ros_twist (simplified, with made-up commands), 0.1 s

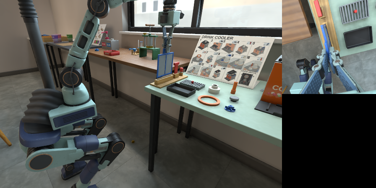R 499 -209 925, 0 0 -100, 14 -99 0, 5. Base. Camera -102 -807 1036, 53 74 -42, 81 -58 0

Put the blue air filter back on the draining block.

twist: {linear: {x: 0.000, y: 0.000, z: 0.000}, angular: {x: 0.00, y: 0.00, z: 0.00}}
gripper: {position: 0.000}
cmd_vel: {linear: {x: 0.000, y: 0.000}, angular: {z: 0.00}}
